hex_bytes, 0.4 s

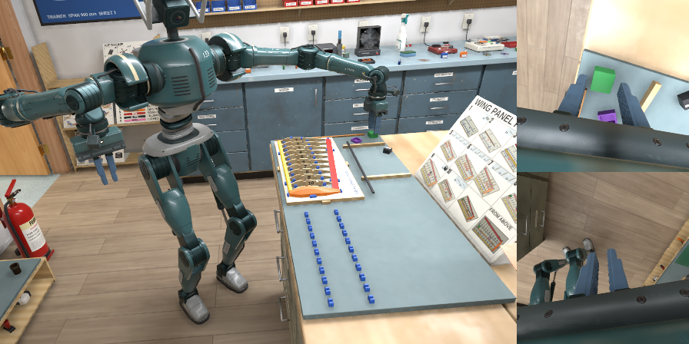R -406 442 792, 1 100 -1, -82 1 -57, 14. L 424 583 1337, 0 100 0, 12 0 -99, 43. Base. Camera 637, -3 49 87, 100 6 0

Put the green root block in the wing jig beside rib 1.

800800800800800800DF38047FD8B48048067FE9AC800800800
